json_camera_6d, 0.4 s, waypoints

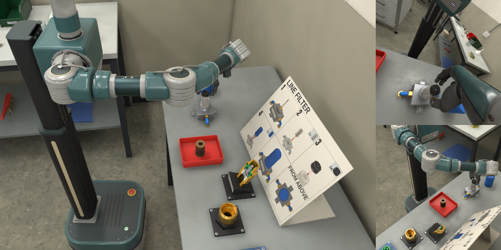R 72 -135 1342, -1 70 71, -97 -19 17, 41, tips 15 18 124, 23 74 126, 6 74 125, -10 40 63, -22 40 56. Base. Camera 968, 1 -71 -70
{"arm": {"position": [0.072, -0.135, 1.342], "rotation": [-0.259, 0.685, -0.681, -0.966, -0.195, 0.172], "gripper": 0.041, "thumb": [0.015, 0.018, 0.124], "index": [0.023, 0.074, 0.126], "middle": [0.006, 0.074, 0.125], "ring": [-0.010, 0.040, 0.063], "little": [-0.022, 0.040, 0.056]}, "base": [0.000, 0.000, 0.000]}

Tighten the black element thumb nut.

{"arm": {"position": [0.071, -0.135, 1.342], "rotation": [0.647, 0.546, -0.532, -0.762, 0.451, -0.463], "gripper": 0.041, "thumb": [0.015, 0.019, 0.124], "index": [0.023, 0.074, 0.126], "middle": [0.006, 0.075, 0.125], "ring": [-0.010, 0.040, 0.065], "little": [-0.021, 0.040, 0.059]}, "base": [0.000, -0.001, -0.001]}
